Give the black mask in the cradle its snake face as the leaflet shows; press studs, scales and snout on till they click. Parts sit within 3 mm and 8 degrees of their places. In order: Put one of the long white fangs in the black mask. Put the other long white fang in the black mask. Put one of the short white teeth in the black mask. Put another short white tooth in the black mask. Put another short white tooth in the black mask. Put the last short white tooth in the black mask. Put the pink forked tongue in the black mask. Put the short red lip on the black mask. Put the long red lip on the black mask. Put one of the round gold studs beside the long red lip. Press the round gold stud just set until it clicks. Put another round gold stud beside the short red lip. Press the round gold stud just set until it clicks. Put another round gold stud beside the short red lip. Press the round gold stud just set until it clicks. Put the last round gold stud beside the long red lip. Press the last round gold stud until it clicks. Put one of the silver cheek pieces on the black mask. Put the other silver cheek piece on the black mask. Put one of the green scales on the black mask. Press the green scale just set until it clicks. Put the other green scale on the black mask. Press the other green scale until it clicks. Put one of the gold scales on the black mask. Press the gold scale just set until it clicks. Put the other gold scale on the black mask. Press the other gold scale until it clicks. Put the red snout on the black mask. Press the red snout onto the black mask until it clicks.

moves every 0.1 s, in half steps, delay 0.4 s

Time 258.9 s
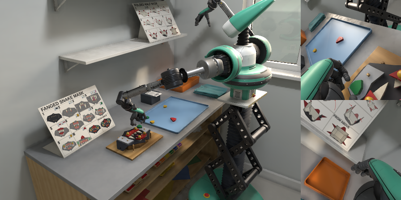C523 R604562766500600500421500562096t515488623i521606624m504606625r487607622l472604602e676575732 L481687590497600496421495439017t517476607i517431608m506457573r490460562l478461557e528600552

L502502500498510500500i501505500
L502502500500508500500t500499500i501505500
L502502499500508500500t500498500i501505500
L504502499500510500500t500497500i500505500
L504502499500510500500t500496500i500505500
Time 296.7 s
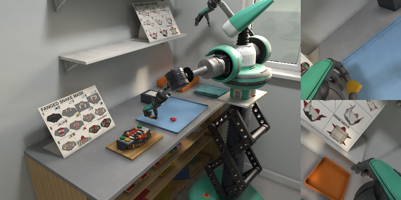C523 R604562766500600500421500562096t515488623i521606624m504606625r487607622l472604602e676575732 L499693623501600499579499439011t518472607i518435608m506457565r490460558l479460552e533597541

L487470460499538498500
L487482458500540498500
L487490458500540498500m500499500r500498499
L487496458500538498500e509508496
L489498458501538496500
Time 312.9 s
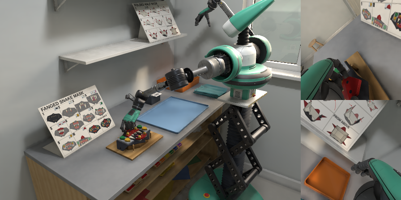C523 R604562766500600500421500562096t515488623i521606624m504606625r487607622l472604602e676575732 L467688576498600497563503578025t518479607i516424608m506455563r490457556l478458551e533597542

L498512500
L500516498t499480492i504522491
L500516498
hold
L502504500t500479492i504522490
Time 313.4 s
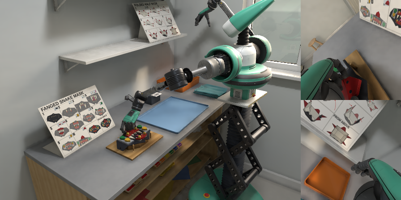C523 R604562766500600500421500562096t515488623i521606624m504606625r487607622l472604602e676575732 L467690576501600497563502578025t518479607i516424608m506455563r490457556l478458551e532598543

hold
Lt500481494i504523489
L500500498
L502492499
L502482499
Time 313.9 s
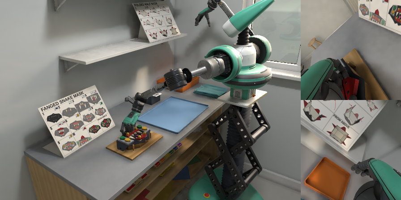C523 R604562766500600500421500562096t515488623i521606624m504606625r487607622l472604602e676575732 L467693576501600497563502578022t517477605i516425608m506455563r490457556l478458551e532599544

L500476500
L498476500
L500484500
hold
hold
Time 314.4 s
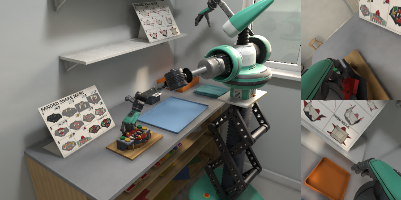C523 R604562766500600500421500562096t515488623i521606624m504606625r487607622l472604602e676575732 L467691576501600497563502578022t516477605i516425608m506455563r490457556l478458551e532598543

hold
L498502501492498498500
L498502501487498495500
L497502503485498494500
L497502503485498494500
L499504504485500494500t501481495i505523488
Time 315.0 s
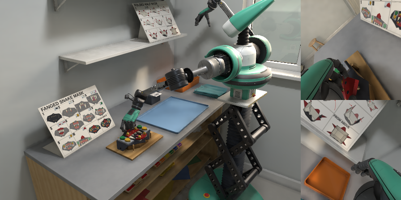C523 R604562766500600500421500562096t515488623i521606624m504606625r487607622l472604602e676575732 L467688576501600497563502578022t516477605i516425608m506455563r490457556l478458551e533597542

L500502502486500497500
L500500500492500498500
L500500500
hold
hold
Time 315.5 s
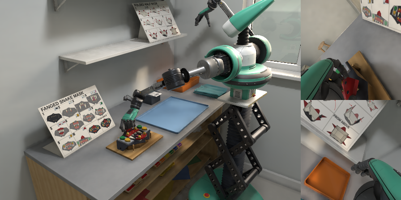C523 R604562766500600500421500562096t515488623i521606624m504606625r487607622l472604602e676575732 L467689576506599484562509578022t516477605i517425608m506455563r490457556l478458551e529599549

L500498500498494501500
L500498500497490503500
L500500500497488503500t504481496
L500500498497490503500
L500500500500494502500
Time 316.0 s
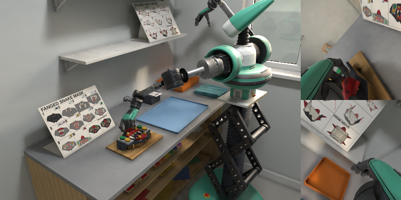C523 R604562766500600500421500562096t515488623i521606624m504606625r487607622l472604602e676575732 L467689576507598481562511578022t515478605i520426609m506455563r490457556l478458551e528600550

hold
hold
hold
L500498498501500496500
L503498497503500495500
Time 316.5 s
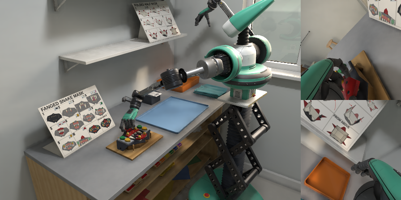C523 R604562766500600500421500562096t515488623i521606624m504606625r487607622l472604602e676575732 L467689576506598479555514582022t516478606i520426609m506455563r490457556l478458551e527601553

hold
L500498498502502499500
hold
L500500502500500500500t504480494i501523487
L500500502
hold
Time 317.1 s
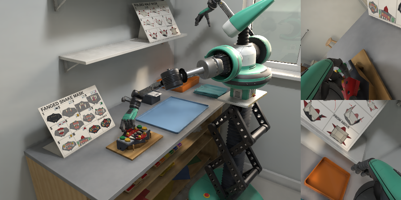C523 R604562766500600500421500562096t515488623i521606624m504606625r487607622l472604602e676575732 L467689575508598481555512583022t516478606i520426609m506455563r490457556l478458551e528601552

Lt500491497i500504503
L502500500500500498500t497515505i497492511m500501512r500503510l501503509
Lt498510505i498496510
Lt499504503i499499505
Lt500499501i500504501r500500503
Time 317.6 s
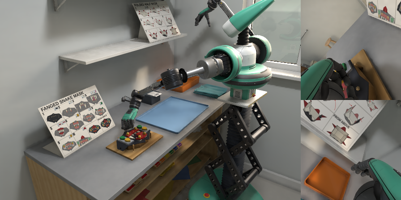C523 R604562766500600500421500562096t515488623i521606624m504606625r487607622l472604602e676575732 L467689576508598481555511583000t520460601i521447597m506455562r490457556l478458551e528601552

Lt500497500i501505500
Lt500497500i501505500
Lt500496500
Lt500496500
L500480500t500496500
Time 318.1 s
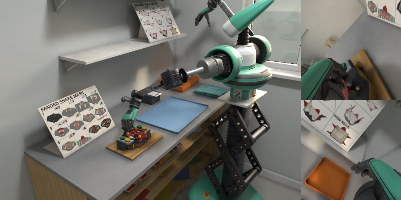C523 R604562766500600500421500562096t515488623i521606624m504606625r487607622l472604602e676575732 L467689576509598481555510583001t517466606i519444608m506456574r490460566l479461559e528601552

L500456500t500496500
L500458500t500496500
Lt500498498i500503498
Lt500498498m500500497r500500497l500500497
L500500500
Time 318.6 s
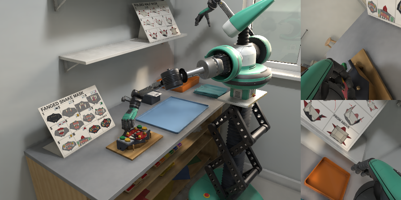C523 R604562766500600500421500562096t515488623i521606624m504606625r487607622l472604602e676575732 L467688576509598481555510583000t517462607i520449608m506456574r490460566l479461560e528600551

Lm500500497r500500497
L519498488505494503500m500500497r500499497l500499498
L543498473510486509500m500500497
L558498462514482510500
L563498459516482510500
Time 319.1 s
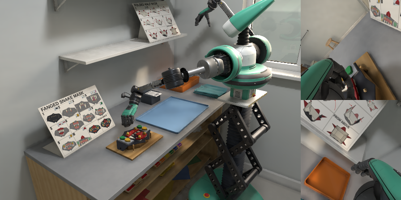C523 R604562766500600500421500562096t515488623i521606624m504606625r487607622l472604602e676575732 L467682576509598481555510583000t517460606i519449607m507456572r490460564l479461557e529599549

L563498461517480508500
L560498463517480508500
L541500473511486505500
L519500488
hold
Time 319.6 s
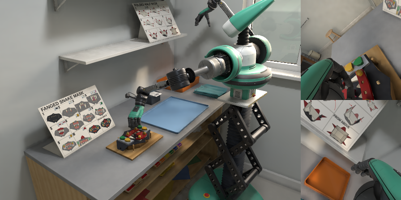C523 R604562766500600500421500562096t515488623i521606624m504606625r487607622l472604602e676575732 L478682569504600492545506589000t517461606i519449607m507456569r490459561l478460555e535596538

Li501501499
hold
L493510503t501499499
L486522505i500502499
L487528503
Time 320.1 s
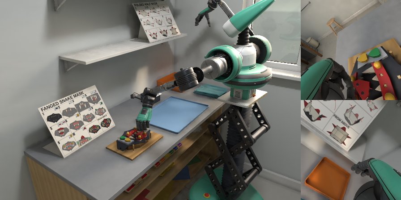C523 R604562766500600500421500562096t515488623i521606624m504606625r487607622l472604602e676575732 L487682564500600500536500593000t517461606i519449607m507456569r490459561l478460555e542593529

L494524501
L498516500t500498499
L500508500
L500506502500506500500t501493497i501506497
L498508501500516500500t502486492i502512492m500500499r500500499l501500499
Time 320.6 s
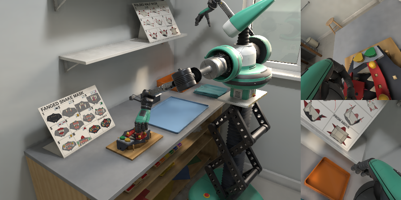C523 R604562766500600500421500562096t515488623i521606624m504606625r487607622l472604602e676575732 L484686565500600500536500593000t518461606i520449607m507456569r490459561l478460555e540594532

L493508503500522500500t503480487i503517487m500500497r500499498l500499498
L493508503500522500500t503481488i503517488r500500497
L493510503502522500500m500500497r500499497l500499498
L494510501502522500500m500499497l500499498
L496510499500516500500r500499498
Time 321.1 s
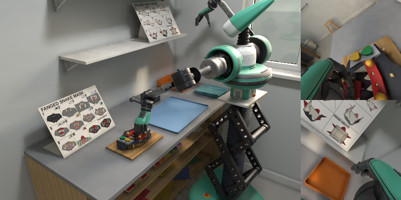C523 R604562766500600500421500562096t515488623i521606624m504606625r487607622l472604602e676575732 L484688565500600499541501591000t517460605i520450606m507456568r490459561l479460555e539595533

Ll500500498
L499502498r499499499
L499494498
L503478497t504481487i504517487m500500499
L508460494t504480487
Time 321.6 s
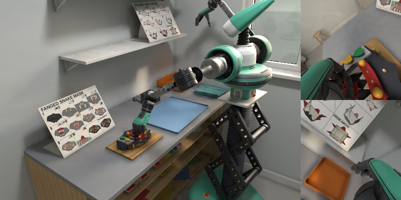C523 R604562766500600500421500562096t515488623i521606624m504606625r487607622l472604602e676575732 L482688566499600500557500582000t517460605i520450606m507455564r490458557l478458552e541594531

L510464494
hold
Lt504481487i504516487
Lt504482487
Lt503484489i503514489m500499499r500499498l500499499
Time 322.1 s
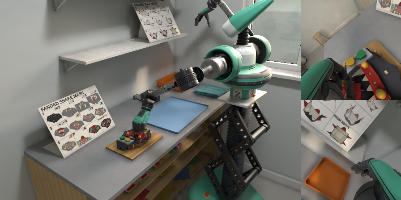C523 R603562766500600500421500562096t515488623i521606624m504606625r487607622l472604602e676575732 L483684565500600500557500582000t517459606i520450607m507455563r490457556l478458551e543592528

Lt503488492i503510492m500499498l500499498
Lt502493495i501506495m500499497r500499498
Lt501498498i501501498r500499498l500499498
L500494500t500500499i500499500m500500501r500499500l500500501
L500478500t500501499m500501504r500501503l501501503
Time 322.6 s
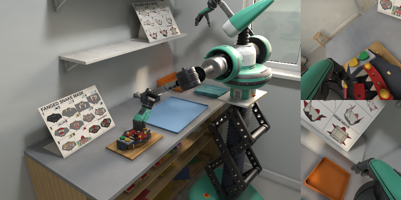C523 R604562766500600500421500562096t515488623i521606624m504606625r487607622l472604602e676575732 L483682565500600500557500582000t517459606i520450607m507455562r490457556l478458550e544592527

L500470500m500502506r500502504l501502504
L500478500m500502505r500502504l501502504
Lt501494497i501505497m500501504r500501503l501501503
Lt502487492i502512491
Lt503482488i503516487m500499499r500500499l501500499
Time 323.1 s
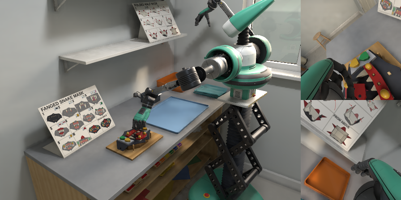C523 R604562766500600500421500562096t515488623i521606624m504606625r487607622l472604602e676575732 L483680565500600500557500582000t517460605i520448607m507454561r490456555l477458550e545591527

Lt502489493i502512492m500499497l500500498
Lt515480492i500496505m500502507r500501500
Lt530471491i496460516m498492540r500504519l501503506
Lt538461484i502422503m496447560r497481553l499496535
Lt528460478i506421487m498399534r492429556l489460551
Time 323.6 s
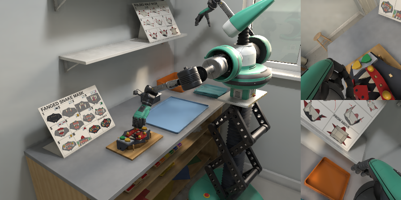C523 R604562766500600500421500562096t515488623i521606624m504606625r487607622l472604602e676575732 L483677565500600500557500582000t516459604i520450606m507456567r490458559l479459554e546591526

Lt512465475i509447475m500400496r492395518l477422530
Lt503476481i507479483r495415487l481427503
Lt498486488i503496496m501489492r500468485l491459486
Lt497497500i502506506m500515510r501498499l498489492
Lt497509511i502513512m500564520r503538519l501511507
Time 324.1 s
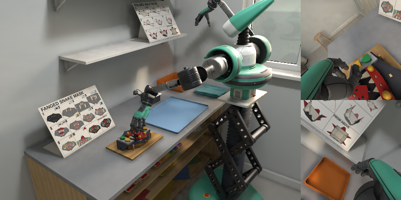C523 R604562766500600500421500562096t515488623i521606624m504606625r487607622l472604602e676575732 L483677565500600500557500582015t555423592i520378615m503407627r487441612l478456588e546591526

Lt489517518i502525518m501599488r506585503l511552511
Lt480519516i502518513m501587448r507595460l519577483
Lt480513511i501512507r504562442l517562456
Lt487508504i500510504r502517453l511526454
Lt495502500i500507503m500501492l504503478
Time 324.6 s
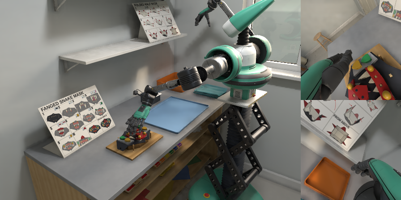C523 R604562766500600500421500562096t515488623i521606624m504606625r487607622l472604602e676575732 L483677565500600500557500582016t555400578i527364606m504374621r483370610l458386593e546591526

Lt499502499i500505502m500499494r500498493l501500494
L507502504t500502500l500499497
L532506514
L556508526l500500498e505504495
L572510534l500500499e503504495
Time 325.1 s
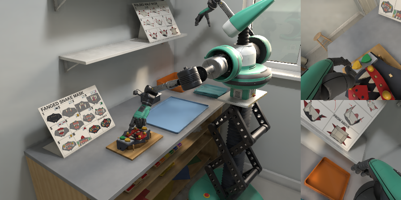C523 R604562766500600500421500562096t515488623i521606624m504606625r487607622l472604602e676575732 L483677565500600500557500582000t533420594i529388620m505461569r490463561l478463558e546591526

L572516534e498504500
L550526522e491504510
L528534513e487506513
L511528505500500498500e489506512
L500516502e496506509
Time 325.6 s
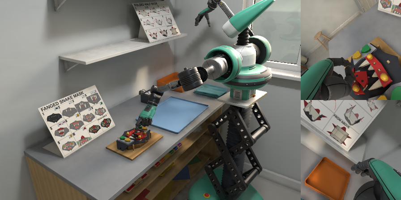C523 R604562766500600500421500562096t515488623i521606624m504606625r487607622l472604602e676575732 L494679570499600500557501582000t533422594i529390621m506460564r490462558l478463555e546592525

L493508503
L488502505
L488500507
L488500507
L491500504
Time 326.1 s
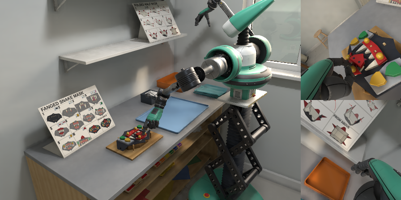C523 R604562766500600500421500562096t515488623i521606624m504606625r487607622l472604602e676575732 L501686573500600500557500582000t533422594i529390621m506460564r490462558l478463554e544593528

hold
Li500501501
hold
hold
L495500497
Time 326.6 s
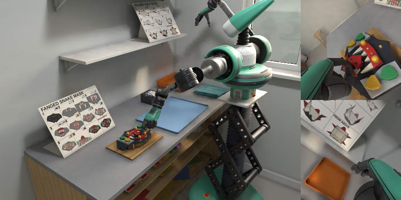C523 R604562766500600500421500562096t515488623i521606624m504606625r487607622l472604602e676575732 L498686574500600500557500582000t533422594i529390621m506460564r490462558l478463554e542594529

L491500496i500500499
L487502495i500499499
L489504495i500500499
hold
hold
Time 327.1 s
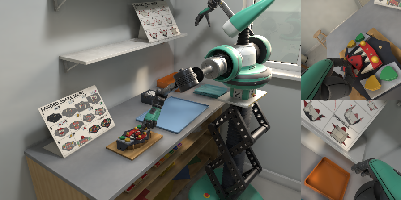C523 R604562766500600500421500562096t515488623i521606624m504606625r487607622l472604602e676575732 L498686574500600500557500582000t533422594i529390622m506460564r490462558l478463554e542594529

hold
hold
hold
hold
hold
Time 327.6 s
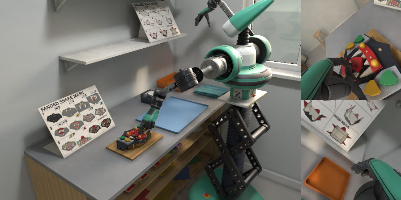C523 R604562766500600500421500562096t515488623i521606624m504606625r487607622l472604602e676575732 L495687573500600500557500582000t533422594i529391621m506460564r490462558l478463554e542594529

L502488499
L501476496
L493464494500498500500
L480460487500496500500
L458470478500492500500
L442484468500488500500
L441492470500488500500
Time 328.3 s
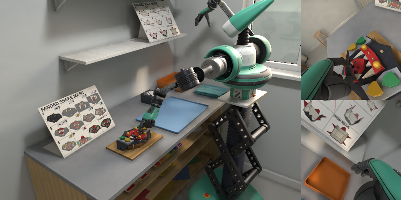C523 R604562766500600500421500562096t515488623i521606624m504606625r487607622l472604602e676575732 L496683573500600500557500582000t533422594i529391621m506460564r490462558l478463554e543593528

L455494475500490500500
L475496486
hold
hold
hold
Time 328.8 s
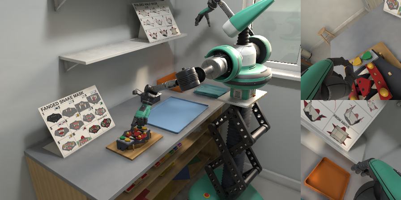C523 R604562766500600500421500562096t515488623i521606624m504606625r487607622l472604602e676575732 L484678566500600500550500587000t533422594i529391621m506460564r490462558l478463554e544592528

hold
Lt500506508i498500501
Lt497526523i493502503m500499503r500500502l501500501
Lt491563532i492503503m500498507
Lt486570523i490504502m501499507r500499505l501500502
Lt487558508i493503501m501499506l501499504
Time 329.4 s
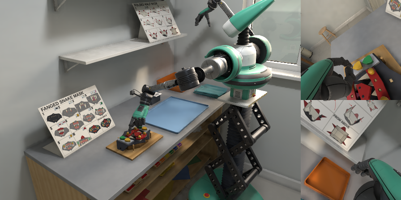C523 R604562766500600500421500562096t515488623i521606624m504606625r487607622l472604602e676575732 L482677565500600500549500587000t533422594i529391621m506460564r490462558l478463554e543592528

Lt490531498i495502500m500498504
Lt495519495r500500502
Lt497511497i499500500r500499502
Ll500499501
hold
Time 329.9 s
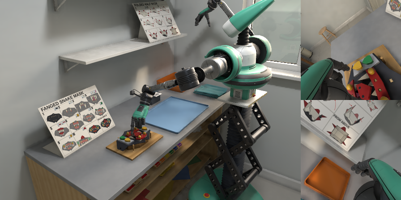C523 R604562766500600500421500562096t515488623i521606624m504606625r487607622l472604602e676575732 L482677565500600500549500587052t520493628i517394624m506459572r490461563l479462557e543592528

Lr500499501
Lt500498501i500502501
L500504500t500492502i500508502
L500510500t500488501i500511501
L500514500t500487501i500512501
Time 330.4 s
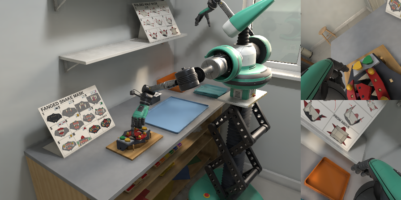C523 R604562766500600500421500562096t515488623i521606624m504606625r487607622l472604602e676575732 L482677565500600500549500587072t515512623i515394624m506457574r490460565l479461560e543592528

L500514500i500511494
L500514500i500512487
L500514500i501511483
L500514500t500500497i500503492
L500512500t500496493i500502494
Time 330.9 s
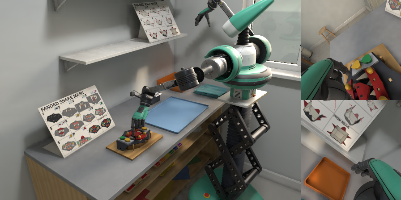C523 R604562766500600500421500562096t515488623i521606624m504606625r487607622l472604602e676575732 L482680565500600500549500587053t515500625i515408625m506457574r490460566l479461560e543593529

Lt500491486
Lt501488488i500503499
Lt501486499i502509497m500500498r500500498l500500498
Lt499502501i500500499m501500500r499500500l501500500
L500502500t499501496i500499499r500500501
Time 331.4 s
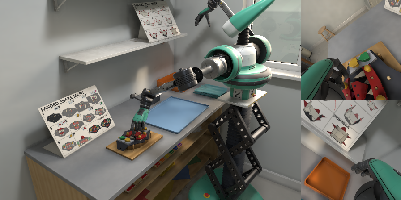C523 R604562766500600500421500562096t515488623i521606624m504606625r487607622l472604602e676575732 L481683565500600500549500587039t516493621i516421609m506457574r490460566l479461560e542593530

L500518500t500503491i499495501m500500501r500500501l500500501
L502532500
L502532500
L500524500
L500518500
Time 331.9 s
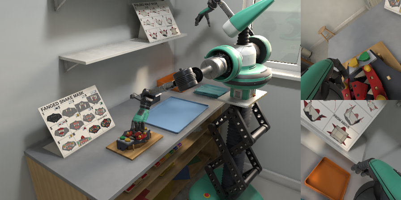C523 R604562766500600500421500562096t515488623i521606624m504606625r487607622l472604602e676575732 L481684565500600500549500587030t515485612i516423607m507457574r490460566l479461560e541593530

L500514500
hold
L500502500
hold
hold
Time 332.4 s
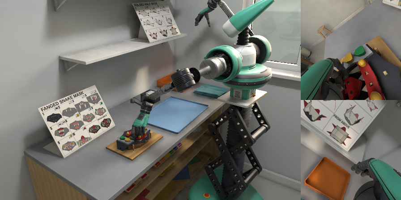C523 R604562766500600500421500562096t515488623i521606624m504606625r487607622l472604602e676575732 L482691565500600500549500587030t516485607i516422607m506457574r490460566l478461560e539595533

Lt500495499i500505500
L498500500
Li501505500
Lt500498500i500502500
Lt501493499i501507498m500500498r500500498l500500498
L500498500t501488498i502512496m500500497r500500497l501500497
L500492500t501487497i502513495m500500497
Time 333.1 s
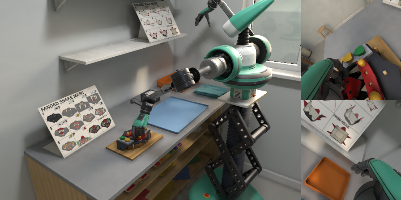C523 R604562766500600500421500562096t515488623i521606624m504606625r487607622l472604602e676575732 L482691565500600500549500587026t516482606i516425608m506457574r490460566l478461560e539595533

L500484500t501486496i502514495m500500497r500500497l501499497
L500476500t501486496m500500497r500500497
L500472500m500500497l500500498
L500480500m500500497r500500497l500500498
hold
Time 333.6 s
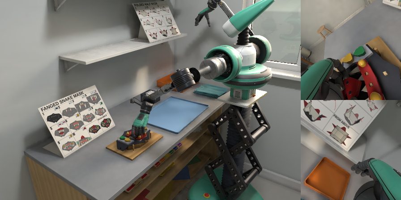C523 R604562766500600500421500562096t515488623i521606624m504606625r487607622l472604602e676575732 L481690565500600500549500587024t516480607i516426607m506457571r490460563l479461557e539595533

Lm500500497r500499497l500499498
hold
L500496500m500500497l500499498
L498472501500502500500m500499498r499499498
L492450508500504502500
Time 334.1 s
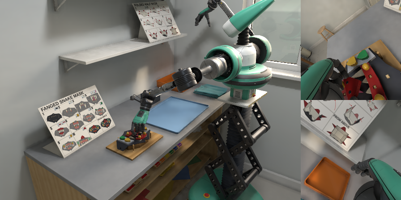C523 R604562766500600500421500562096t515488623i521606624m504606625r487607622l472604602e676575732 L481686565500600500549500587024t517480606i516425608m506456566r490460559l479460553e541594531

L465456527497510505500
L440480543492516508500r500498499l500499499
L436510546491518510500
L446534538494514509500
L468546521497508505500
L490546508e484510525
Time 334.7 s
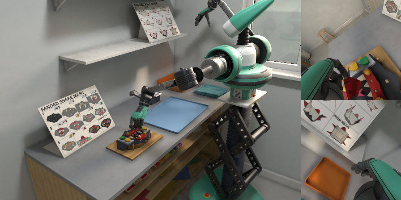C523 R604562766500600500421500562096t515488623i521606624m504606625r487607622l472604602e676575732 L478678568498600499552502585024t517480606i516425608m506456563r490458556l478459551e541593531

L502530499e490502514
hold
hold
L500500500
hold
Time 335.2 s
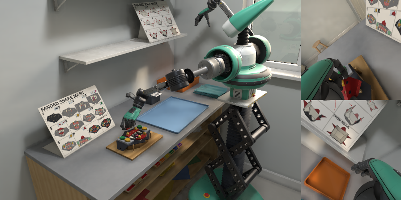C523 R604562766500600500421500562096t515488623i521606624m504606625r487607622l472604602e676575732 L467686575493600495560509579024t517480606i516425608m506456563r490457556l478458551e533598541

hold
L498508500500502498500
L498514501503502497500
L498514501
L500512500
